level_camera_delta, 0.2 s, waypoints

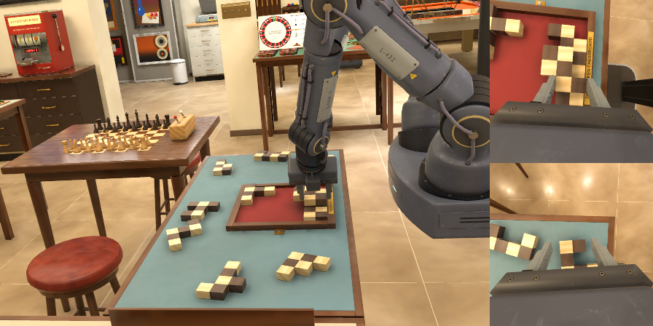R 176 491 1546, 1 89 46, 100 0 -3, 69. L 124 497 1128, 8 84 53, 99 0 -15, 54. Base. Camera 550, -3 33 94, 99 10 0

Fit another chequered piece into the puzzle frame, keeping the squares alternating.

R500500499500499500500 L500504500500500500490 B500500500
